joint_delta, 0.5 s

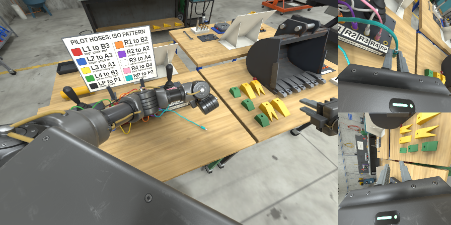R joints 79 65 -88 116 -20 -28 -21, 634 -303 305, 83 35 -44, -20 -56 -81, 27. L joints 56 6 -63 71 -69 -96 -2, 676 133 136, 69 45 -56, 70 -61 37, 13. Torso joints 807. Base. Head 25 53. Camera 117 30 694, 54 26 -80, 42 -91 0

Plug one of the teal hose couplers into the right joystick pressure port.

R500500500500501501500500 L601546273412621719272487 E500500
